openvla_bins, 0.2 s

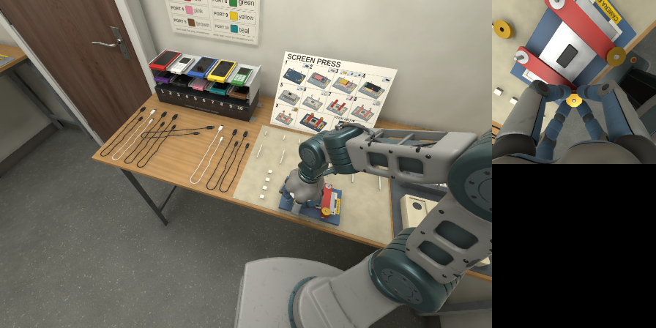R 166 123 699, 0 59 80, -40 74 -55, 20, tips 0 -20 157, 20 0 157, 0 19 157, -19 0 157. Base. Camera 690, 0 -60 -80

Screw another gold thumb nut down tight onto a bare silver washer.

128 128 128 128 182 200 7 128 130 127 125 128 126 128 126 127 131 128 126 128 128 128
